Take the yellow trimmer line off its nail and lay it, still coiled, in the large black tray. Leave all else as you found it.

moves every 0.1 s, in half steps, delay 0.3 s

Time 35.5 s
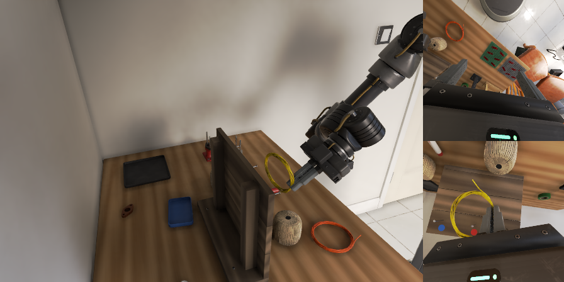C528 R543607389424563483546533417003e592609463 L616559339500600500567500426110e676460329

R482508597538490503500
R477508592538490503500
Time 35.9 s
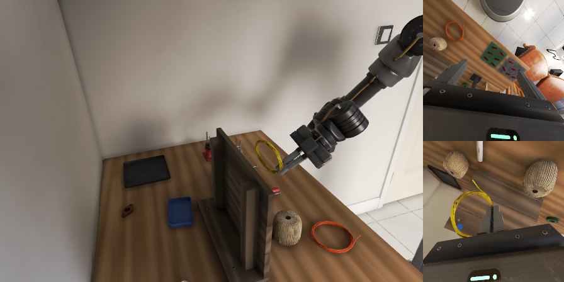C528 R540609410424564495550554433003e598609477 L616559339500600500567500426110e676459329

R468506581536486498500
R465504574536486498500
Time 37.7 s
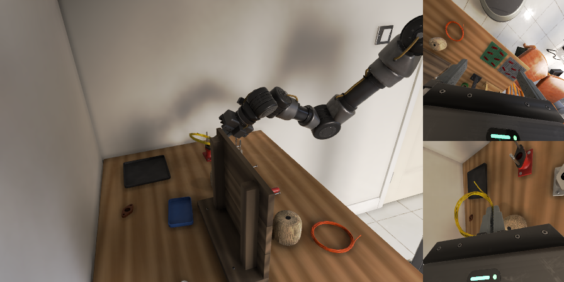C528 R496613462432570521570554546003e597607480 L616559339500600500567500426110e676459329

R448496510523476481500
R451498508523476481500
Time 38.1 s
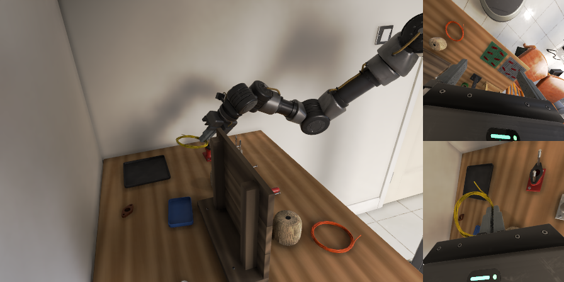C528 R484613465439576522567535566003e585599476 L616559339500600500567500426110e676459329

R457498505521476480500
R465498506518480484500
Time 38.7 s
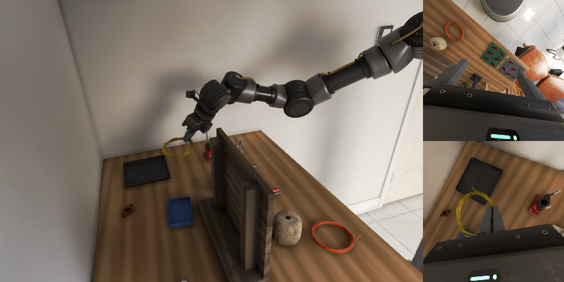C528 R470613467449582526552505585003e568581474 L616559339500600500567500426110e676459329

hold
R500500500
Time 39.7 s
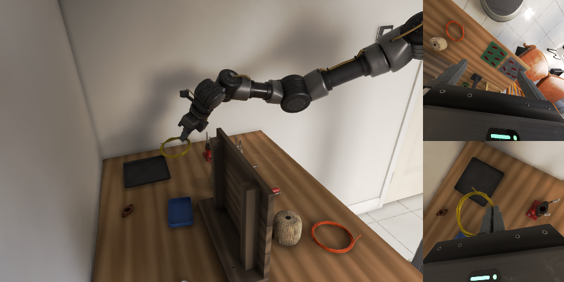C528 R468612468451583527549501587003e564577473 L614558339500600500567500426110e674459328

B561498468
B563498466
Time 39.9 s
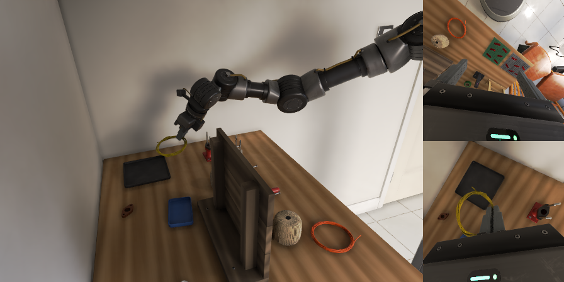C528 R464612470452583529552501586003e560577472 L606558337500600500565500424110e666459323

B560498468
B556498471
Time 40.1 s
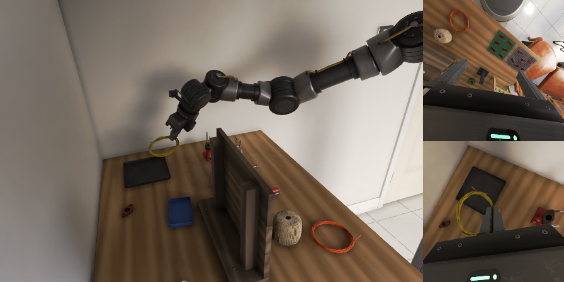C528 R456613472453583531555500583003e554577470 L593559332500600500561500421110e653459317

B548499475
B538499482
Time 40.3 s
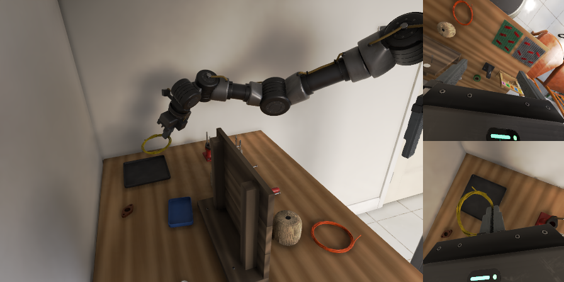C528 R450612476455583533560500580003e547577469 L579559329500600500557500418110e637459311

R504496498 B525500487
B512500494
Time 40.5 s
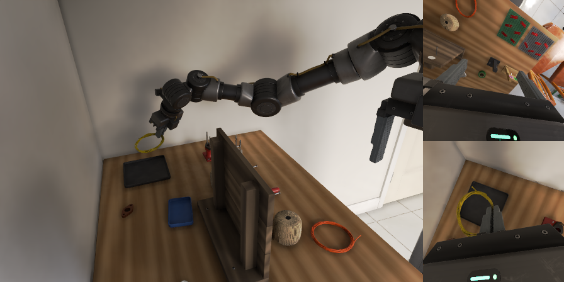C528 R443613479457583535563500577003e540577468 L565559327500600500553500415110e623459306

hold
hold
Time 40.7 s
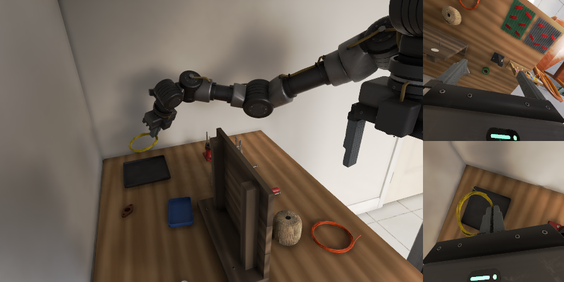C528 R438613481458583537566500576003e535577467 L555559325501600500551500414110e613459302

hold
hold
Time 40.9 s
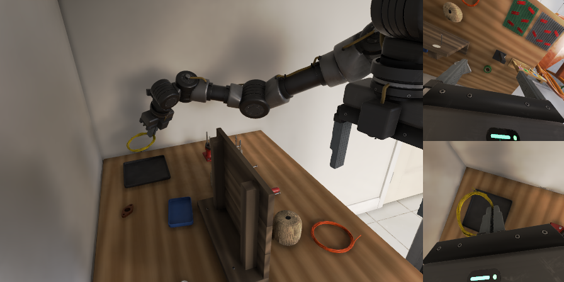C528 R436613481458583537566500575003e533577467 L552559324501600500550500413110e610459301

hold
hold
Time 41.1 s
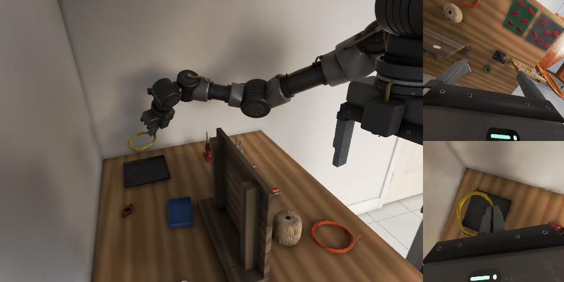C528 R437612482458583537566500575003e533577467 L554558325500600500550500413110e610459301

hold
hold
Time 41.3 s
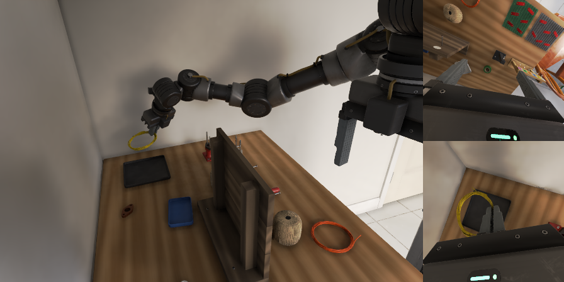C528 R437612482458583537566500575003e533577467 L553558325500600500550500413110e610459301

hold
hold
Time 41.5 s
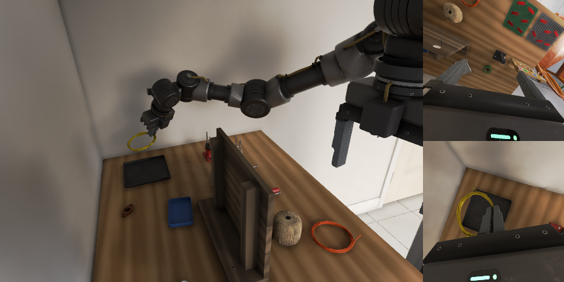C528 R437613482458583537566500575003e533577467 L553559325500600500550500413110e610459301

R496518498
R496538498
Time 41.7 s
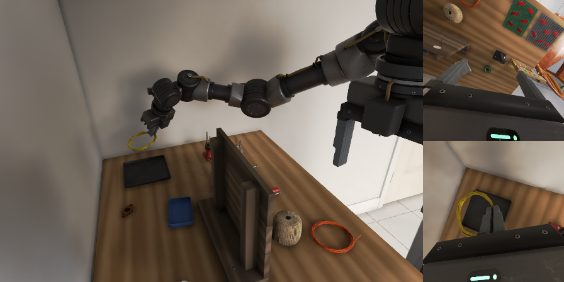C528 R437612482458583537566500575003e533577467 L553558325500600500550500413110e610459301

R496556498
R494566497
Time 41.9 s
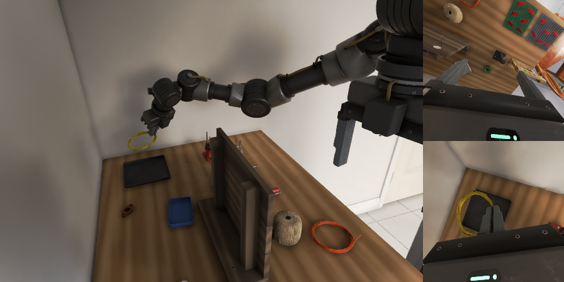C528 R437613482458583537566500575003e533577467 L553559325500600500550500413110e610459301

R493570495
R493572495
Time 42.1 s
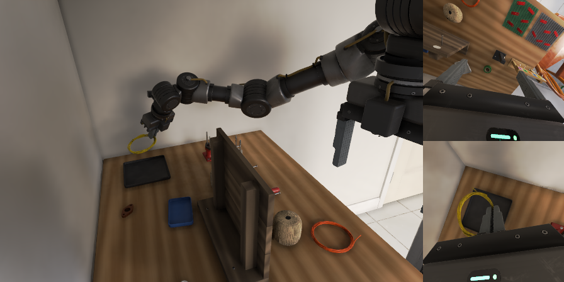C528 R437616481458583537566500575003e534577467 L553559325500600500550500413110e610459301

R495572495
R496568498500500500500
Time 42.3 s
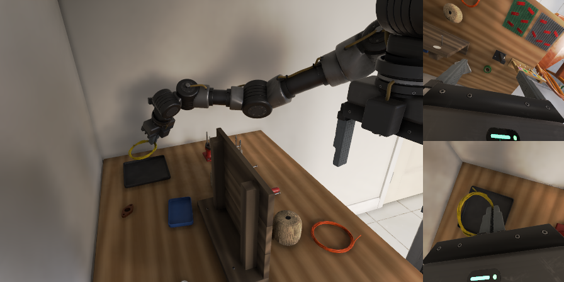C528 R436625481458583537566500575003e534578466 L553558325500600500550500413110e610459301

R498560498
R498550498
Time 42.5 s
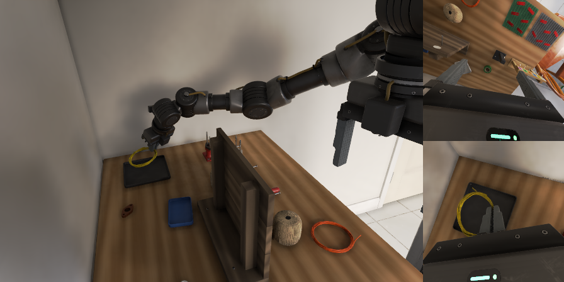C528 R435633481458583537566500575003e533578464 L553559325500600500550500413110e610459301

R500536498
R500520498
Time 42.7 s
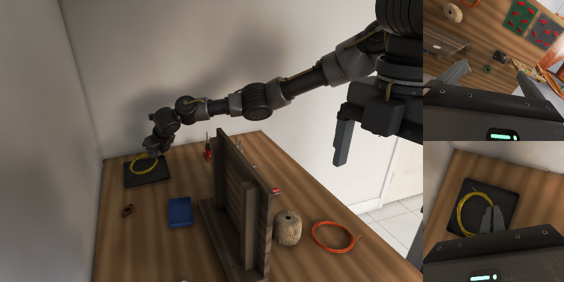C528 R435638481458583537566500575003e533579463 L553559325500600500550500413110e610459301

R500508498
hold
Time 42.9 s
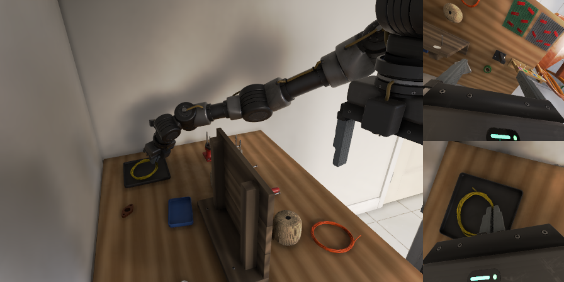C528 R435644481458583537566500575003e532579461 L553559325500600500550500413110e610459301

hold
R500500500500500500519
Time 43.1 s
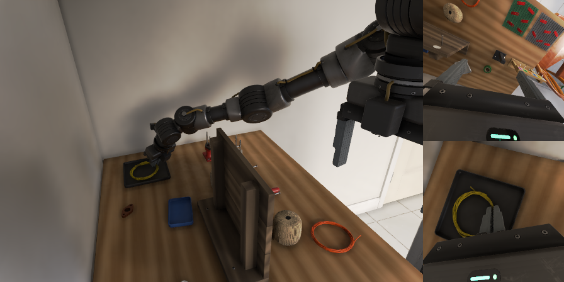C528 R435646480458583537566500575003e531579459 L553559325500600500550500413110e610459301

R500500500
hold
hold
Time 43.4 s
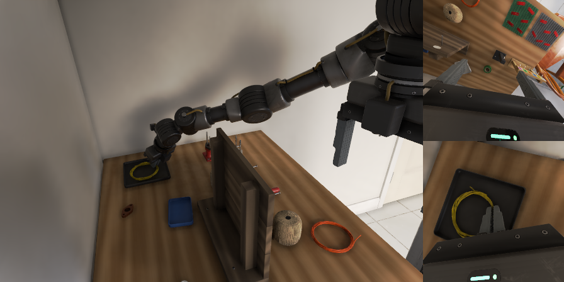C528 R435647480458583537566500575003e531579459 L553559325500600500550500413110e610459301

hold
hold
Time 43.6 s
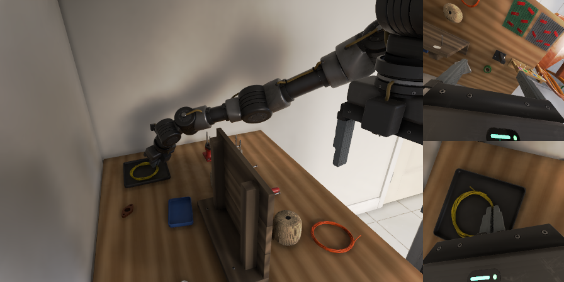C528 R434647480458583537566500575016e531579459 L553559325500600500550500413110e610459301

R500496500
R500486500
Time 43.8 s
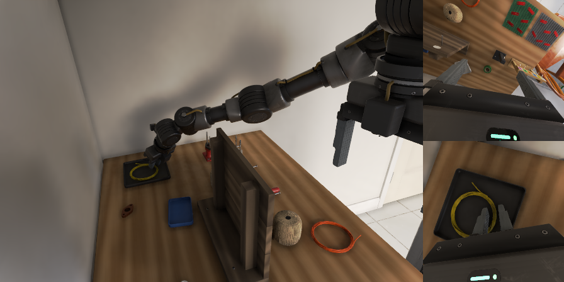C528 R435647480458583537566500575022e531579459 L553559325500600500550500413110e610459301

R502470498
R507444495
R509420493500500500538e515504526
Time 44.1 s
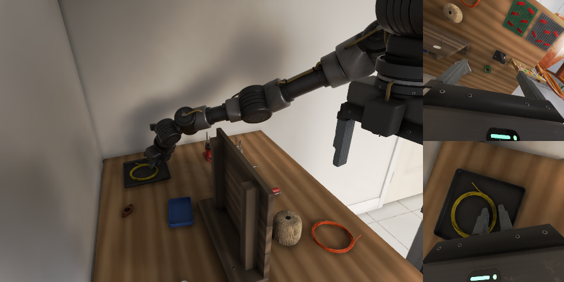C528 R434646480458583537566500575022e531579460 L553559325500600500550500413110e610459301

R513410492
R516412488
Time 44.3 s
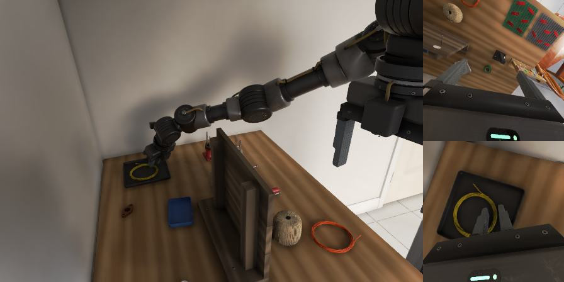C528 R435644480458583537566500575022e532579461 L553559325500600500550500413110e610459301

R513430490
R509458491
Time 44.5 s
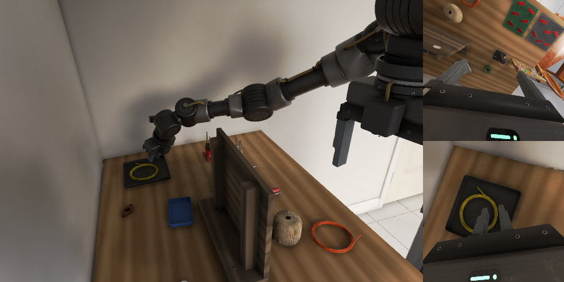C528 R435636479458583537566500575022e534579464 L553559325500600500550500413110e610459301

R505480495
hold
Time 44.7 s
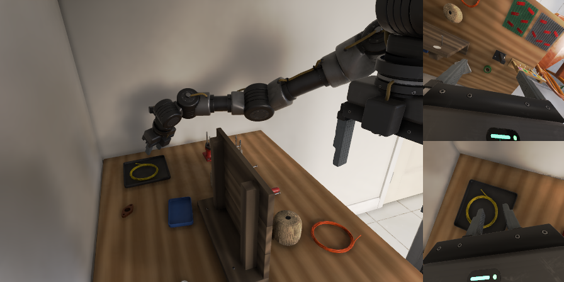C528 R437626478458583537566500575048e535580466 L553559325500600500550500413110e610459301

hold
hold
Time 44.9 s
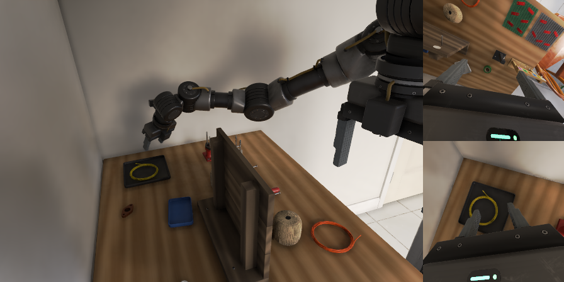C528 R438622477458583537566500575060e535580466 L553559325500600500550500413110e610459301

hold
hold
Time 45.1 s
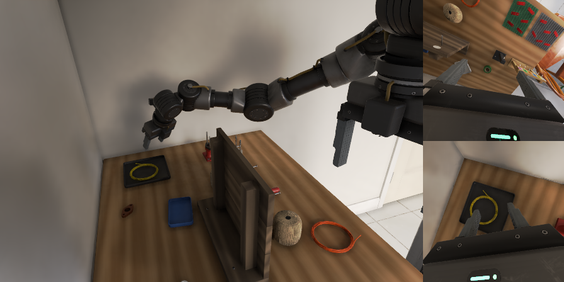C528 R438621477458583537566500575060e535580466 L553559325500600500550500413110e610459301

hold
hold
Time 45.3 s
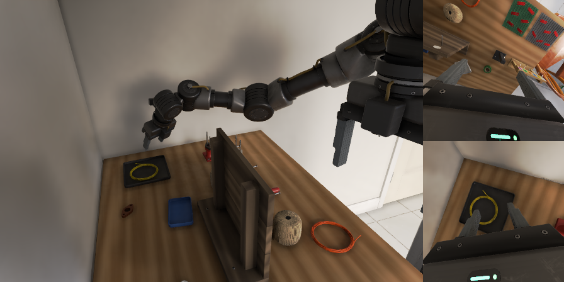C528 R438621477458583537566500575060e535580465 L553559325500600500550500413110e610459301

hold
hold
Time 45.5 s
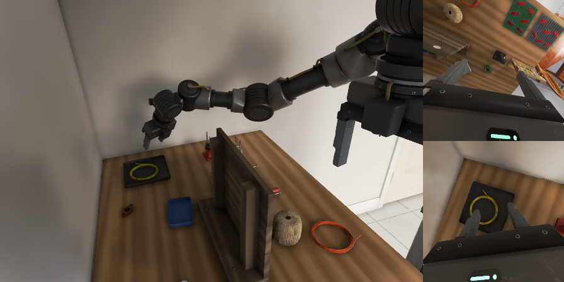C528 R438621477458583537566500575060e535580465 L553559325500600500550500413110e610459301

hold
hold
